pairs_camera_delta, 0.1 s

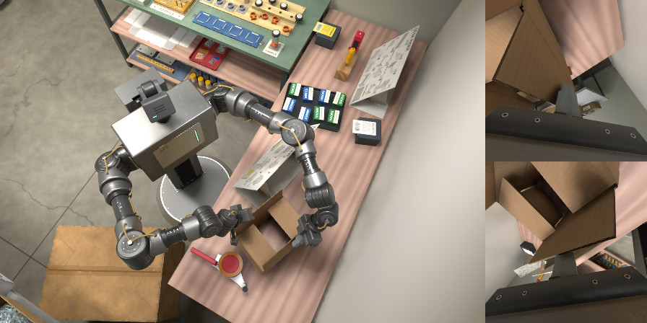R 25 204 1318, 44 -3 90, -86 26 44, 0. L 205 316 1272, -44 67 60, 15 72 -68, 0. Base. Camera 2342, -2 -38 -92

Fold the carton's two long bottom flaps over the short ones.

R: position x=+27 y=+26 z=-1 rotation rx=+0.1 ry=-0.3 rz=+0.4 | L: position x=-20 y=-12 z=+16 rotation rx=+0.3 ry=-0.1 rz=+0.1 | base forward=+0 left=+0 turn_left=+0.0
